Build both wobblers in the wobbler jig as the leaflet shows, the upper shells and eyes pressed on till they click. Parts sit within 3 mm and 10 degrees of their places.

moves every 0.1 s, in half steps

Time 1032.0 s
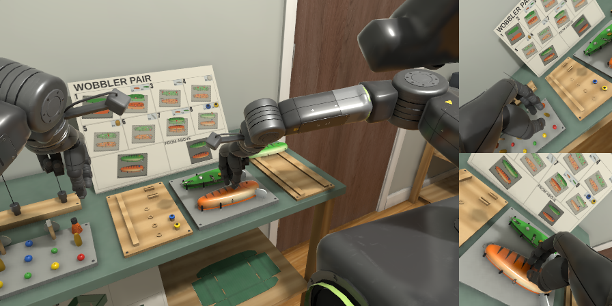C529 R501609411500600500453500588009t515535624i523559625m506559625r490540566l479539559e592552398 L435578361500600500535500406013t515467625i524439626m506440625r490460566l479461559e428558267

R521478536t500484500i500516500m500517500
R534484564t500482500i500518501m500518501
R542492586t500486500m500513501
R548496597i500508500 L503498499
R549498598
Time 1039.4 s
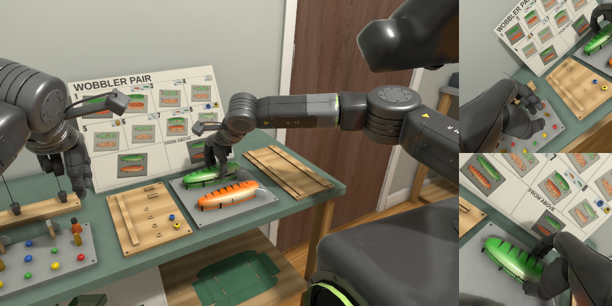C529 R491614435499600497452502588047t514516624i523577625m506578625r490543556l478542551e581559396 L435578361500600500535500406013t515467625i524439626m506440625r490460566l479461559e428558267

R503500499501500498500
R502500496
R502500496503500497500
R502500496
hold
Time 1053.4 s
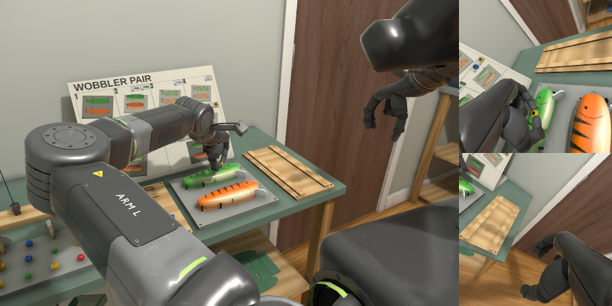C529 R591578419500600500465500594060t515509624i524584625m506584626r490540566l479539560e672552374 L494609433503600506468507405003t517467606i519443608m506456570r490460563l478461557e450554337

L529518560502510501500
L514524531502506501500
L502516510
L498506499
hold
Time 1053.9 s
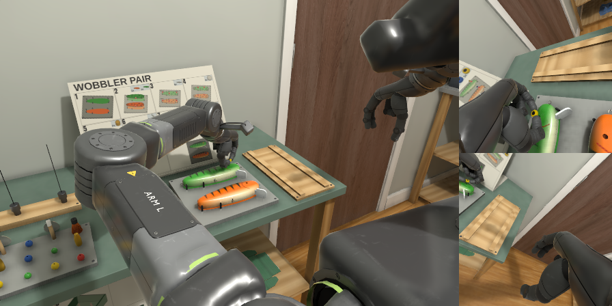C529 R591578419500600500465500594060t515509624i524584625m506584626r490540566l479539560e672552374 L499613442503600507463507407003t517467606i519443608m506456570r490460563l478461557e457559345

hold
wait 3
L497498497
hold
hold
hold
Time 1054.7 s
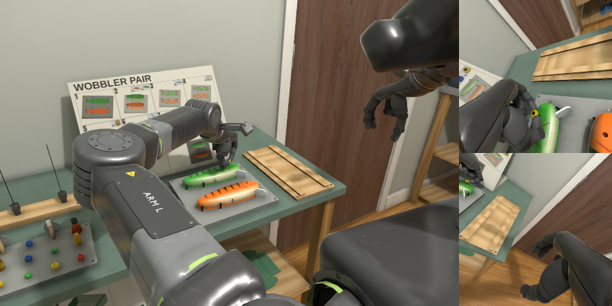C529 R591578419500600499465500594060t515509624i524584625m506584626r490540566l479539560e672552374 L498614442503600507463507407003t517467606i519443608m506456570r490460563l478461557e457559345

L499504497499500497500
L499510497498500495500
L498510499
L498506499
hold
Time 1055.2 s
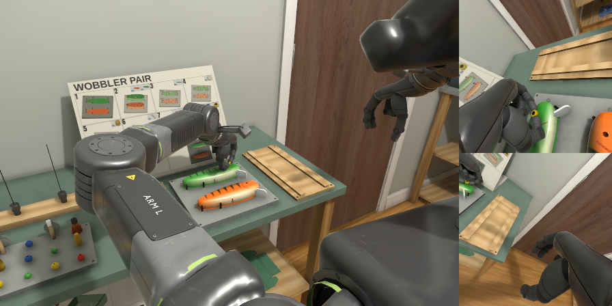C529 R591578419500600499465500594060t515509624i524584625m506584626r490540566l479539560e672552374 L498616442505600506463507407003t517467606i519443608m506456570r490460563l478461557e457561345

hold
R499498497
hold
hold
hold
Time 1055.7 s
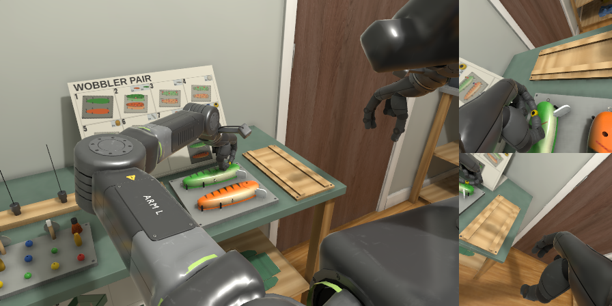C529 R591578419500600500465500594060t515509624i524584625m506584626r490540566l479539560e672552374 L498616442505600506463507407003t517467605i519442608m506456570r490460563l478461557e457561345

hold
hold
hold
hold
hold
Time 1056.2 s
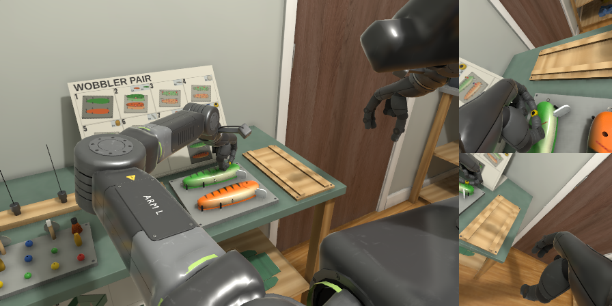C529 R591578419500600499465500594060t515509624i524584625m506584626r490540566l479539560e672552374 L498616442505600506463507407003t517467605i519442608m506456570r490460563l478461557e457561345

hold
hold
Lt500500501
Lt500500501i500501500
Lt500501500i500499500
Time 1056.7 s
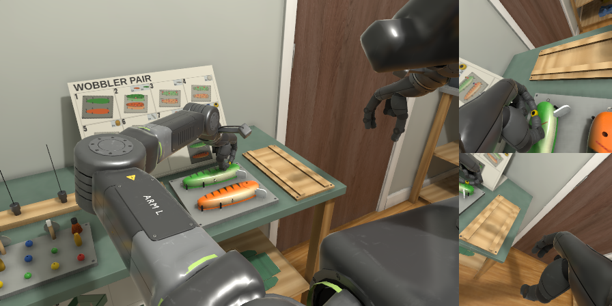C529 R591578419500600500465500594060t515509624i524584625m506584626r490540566l479539560e672552374 L498616442505600506463507407003t517467606i519442608m506456570r490460563l478461557e457561345

Lt500502500i500498500
Lt500503500i500498500
Lt500503500i500498500
Li499498500
Lt500503501
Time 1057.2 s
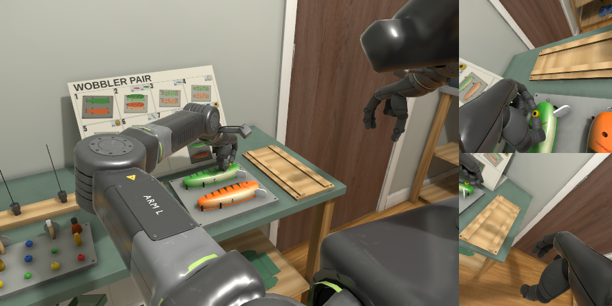C529 R591578419500600499465500594060t515509624i524584625m506584626r490540566l479539560e672552374 L499616442505600506463507407006t517469605i518440608m506456570r490460563l478461557e457561345

Li499498500
hold
hold
Li500501500
Lt500502501
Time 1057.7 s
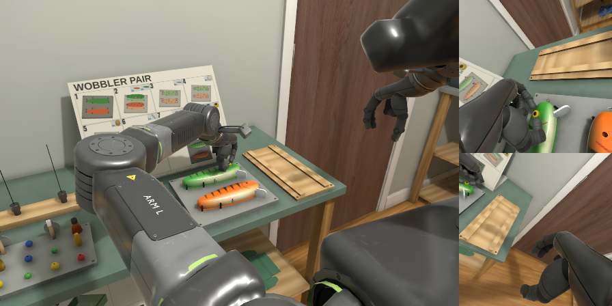C529 R591578419500600500465500594060t515509624i524584625m506584626r490540566l479539560e672552374 L499616442505600506463507407008t517470605i518439608m506456570r490460563l478461557e457561345

hold
hold
hold
hold
hold
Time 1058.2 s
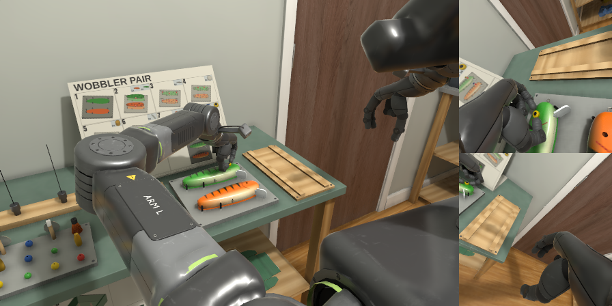C529 R591578419500600499465500594060t515509624i524584625m506584626r490540566l479539560e672552374 L498616442505600506463507407008t517471605i518439608m506456570r490460563l478461557e457561345

hold
hold
L498484495500502500500t500504502i500498500
L494468489500504500500t500505502i500495500m500500502r500500502l500500501
L479460468502510501500t500503501l500500502e474482475
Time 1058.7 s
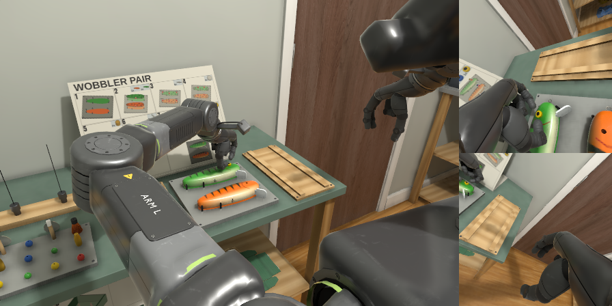C529 R591578419500600499465501594060t515509624i524584625m506584626r490540566l479539560e672552374 L498612440505600505461507408013t517474607i518436608m506457571r490460564l478461557e456560344

L463466443502518501500t500498500m500500503e453486454
L448478423500522500500r500500502
L443490414500522500500m500500502l501500501
L444498412500524500500
L444500412500524500500
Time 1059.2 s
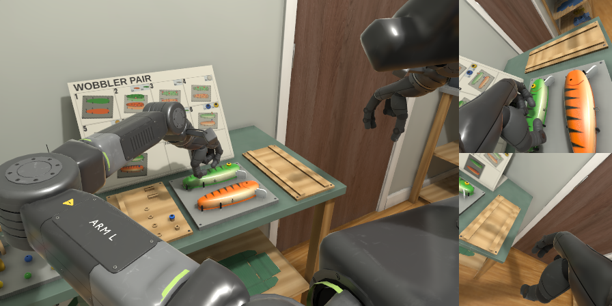C529 R590578419500600499465500594060t515509624i524584625m506584626r490540566l479539560e672552374 L486609422505600506446507416012t517472607i518434608m506457574r490460566l479461559e441560328

L444498412500524500500e453516425
L444500412500524500500e458514423
L442502411500524500500e464516426
L445508415500524500500e470518427
L453522425500522500500
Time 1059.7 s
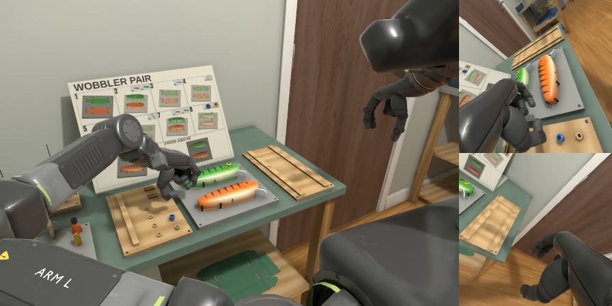C529 R590577419500600500465500594060t515509624i524584625m506584626r490540566l479539560e672552374 L470610398505600506428508431012t517472607i518434608m506457574r490460566l479461559e430564308

L462536440498520499500
L478542466498516499500
L491534487
L499520497500504500500
hold
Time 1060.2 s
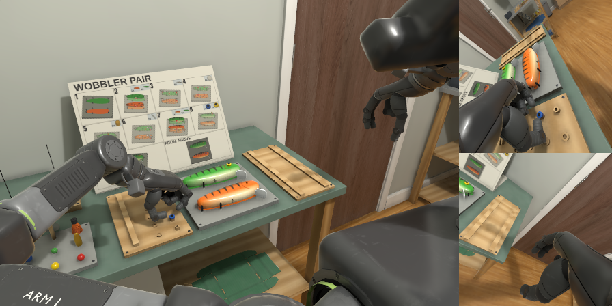C529 R590578419500600499465501594060t515509624i524584625m506584626r490540566l479539560e672552374 L466619392506600505422508438012t517472607i518434608m506457574r490460566l479461559e428569301

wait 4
L503498499
hold
hold
hold
L501506498
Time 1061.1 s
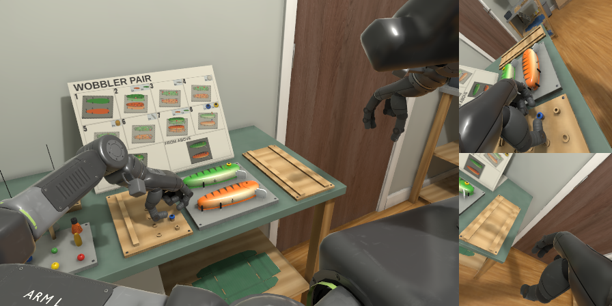C529 R590578419500600500465500594060t515509624i524584625m506584626r490540566l479539560e672552374 L466618392506600505422508438012t517472607i518434608m506457574r490460566l479461559e428569302

L502516496
L502518496
L499514497
L499508497
hold
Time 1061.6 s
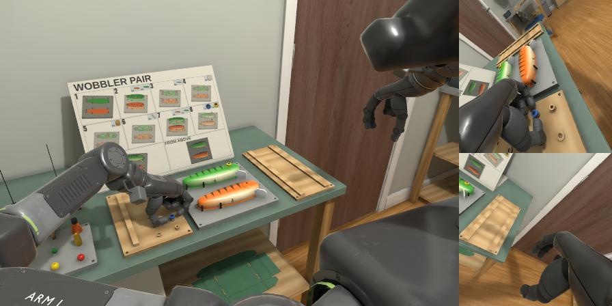C529 R590578419500600500465500594060t515509624i524584625m506584626r490540566l479539560e672552374 L466622392506600505422508439012t517472607i518434608m506457574r490460566l479461559e428571301

hold
hold
Lt501496500i500505500
hold
Li500505500
Lt500498500i501505500
